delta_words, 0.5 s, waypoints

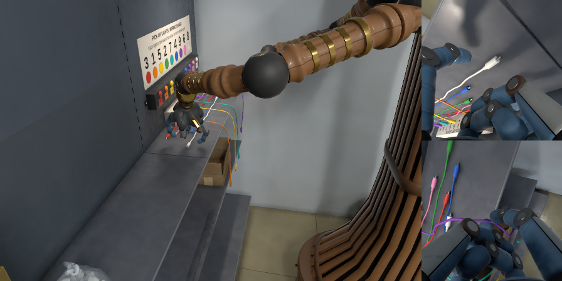R 141 602 1699, -45 78 44, 55 63 -55, 0, tips 0 28 137, 10 0 178, 0 -25 92, -11 0 178. L -130 606 1146, -10 94 34, -28 30 -91, 0, tips 0 -25 137, 54 0 179, 0 22 88, -54 0 179. Base. Camera 1641, -2 48 88, 100 5 0

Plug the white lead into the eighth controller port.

R right 1 up 8 away 7 tipnear 1 cw 2 tipright 1t500506488i493500496m500501512r508500496 L right 0t500499498i499500500m500500501r500500499
